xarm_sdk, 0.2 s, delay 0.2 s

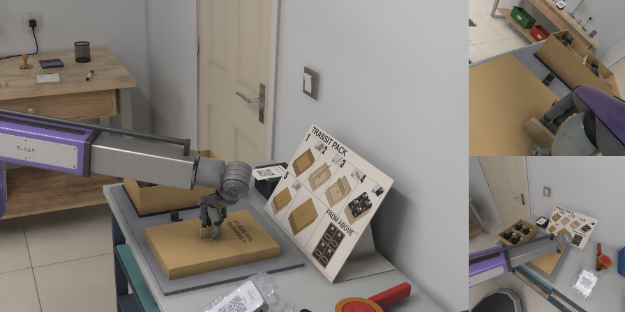R 657 -194 64, -1 0 -100, -16 99 0, 22, tips 15 29 122, 24 66 123, 6 66 123, -8 31 79, -18 32 70. Base. Camera 219 -1667 945, 30 87 -40, 95 -31 2
arm.set_servo_cartesian([657.2, -194.0, 64.1, -179.8, -0.5, -170.7])
arm.set_gripper_position(205)
arm.move_thumb(15.0, 28.8, 121.8)
arm.move_index(23.6, 66.4, 122.7)
arm.move_middle(6.2, 66.2, 122.5)
arm.move_ring(-8.5, 31.1, 78.6)
arm.move_little(-18.3, 32.4, 70.2)
base.move(0.0, 0.0, 0.0)

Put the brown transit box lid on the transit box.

arm.set_servo_cartesian([657.1, -194.0, 64.2, -179.8, -0.5, -170.7])
arm.set_gripper_position(90)
arm.move_thumb(15.1, 36.0, 121.6)
arm.move_index(23.6, 61.1, 122.7)
arm.move_middle(6.2, 59.1, 122.5)
arm.move_ring(-8.4, 30.9, 78.4)
arm.move_little(-18.0, 32.9, 70.8)
